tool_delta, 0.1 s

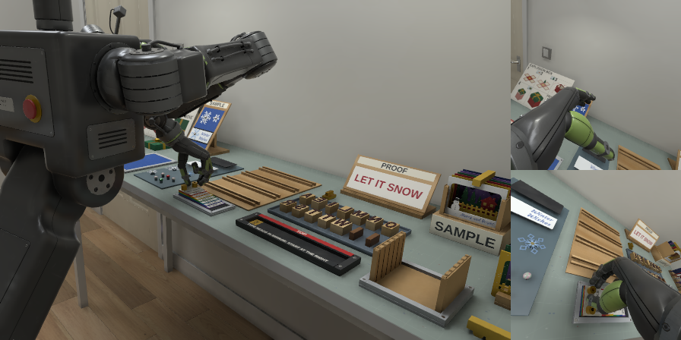R -159 366 1059, 0 100 -1, 91 0 41, 18, tips 15 30 124, 24 63 125, 6 63 125, -10 40 64, -22 39 59. L -262 54 1263, 86 51 8, -6 26 -96, 96, tips 15 12 123, 21 -106 124, 4 -106 125, -13 -107 122, -28 -104 102. Base. Camera 1229, 1 30 96, 100 -4 0

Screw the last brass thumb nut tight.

R500500501500500500501t500500500i500500500m500500500r500500501l500500500 L500500500500500500500
